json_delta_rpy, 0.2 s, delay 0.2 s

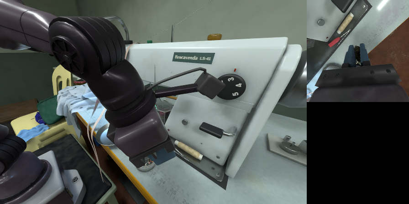R 246 -345 71, 33 -26 -91, -60 -80 1, 14. Camera 139 -420 236, 67 59 -46, 66 -75 0

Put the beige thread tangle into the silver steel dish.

{"arm": {"position": {"x": 0.1, "y": 46.9, "z": -2.3}, "rotation": {"roll": 1.1, "pitch": 0.9, "yaw": 4.3}}}
